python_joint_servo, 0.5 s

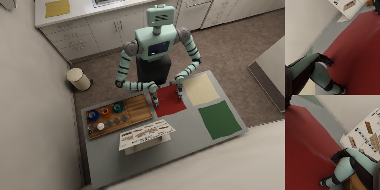R joints 35 41 -61 114 40 -95 103, 420 -125 852, 0 0 -100, 100 -1 0, 61, tips 13 3 105, 18 75 105, 3 78 105. L joints 31 36 -55 113 37 -95 96, 421 115 852, 1 0 -100, -100 1 -1, 70, tips 13 2 104, 18 -80 105, 4 -81 105. Torso joints 320. Base. Camera 804 -366 2066, -38 11 -92, 31 95 -2
right.servo_j([0.618, 0.709, -1.056, 1.985, 0.703, -1.654, 1.792])
right.gripper.move(0.061)
right.move_thumb(0.013, 0.003, 0.105)
right.move_index(0.018, 0.075, 0.105)
right.move_middle(0.003, 0.078, 0.105)
left.servo_j([0.534, 0.634, -0.954, 1.970, 0.654, -1.658, 1.672])
left.gripper.move(0.070)
left.move_thumb(0.013, 0.002, 0.104)
left.move_index(0.018, -0.080, 0.105)
left.move_middle(0.004, -0.081, 0.105)
torso.move(0.320)
base.move(0.000, 0.000, 0.000)

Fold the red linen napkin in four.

right.servo_j([0.617, 0.709, -1.058, 1.979, 0.703, -1.649, 1.790])
right.gripper.move(0.011)
right.move_thumb(0.015, 0.037, 0.099)
right.move_index(0.017, 0.051, 0.102)
right.move_middle(0.003, 0.061, 0.103)
left.servo_j([0.536, 0.633, -0.955, 1.962, 0.662, -1.653, 1.668])
left.gripper.move(0.043)
left.move_thumb(0.013, -0.007, 0.105)
left.move_index(0.018, -0.071, 0.105)
left.move_middle(0.004, -0.074, 0.105)
